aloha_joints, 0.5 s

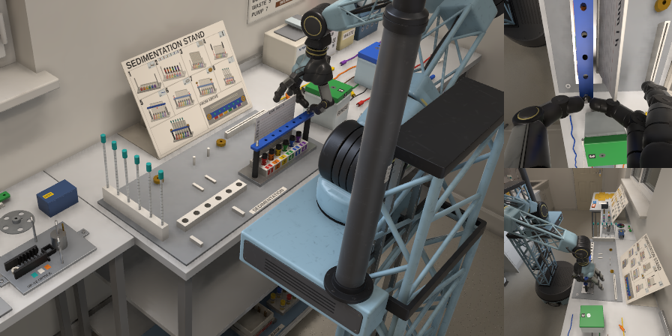R joints 93 59 66 112 -66 59 10, 487 -439 925, 0 0 -100, 100 -8 0, 8, tips 0 -19 159, 30 101 174, 0 12 160, -30 100 174. Torso joints 543. Camera -419 969 1952, 49 -63 -60, -76 -65 6
[1.620, 1.038, 1.157, 1.948, -1.157, 1.031, 0.174, 0.05, 0.000, -0.019, 0.159, 0.030, 0.101, 0.174, 0.000, 0.012, 0.160, -0.030, 0.100, 0.174, 0.543]

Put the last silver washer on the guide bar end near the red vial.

[1.644, 1.014, 1.202, 1.945, -1.121, 1.067, 0.105, 0.18, 0.000, -0.027, 0.158, 0.030, 0.119, 0.161, 0.000, 0.024, 0.160, -0.030, 0.119, 0.162, 0.542]
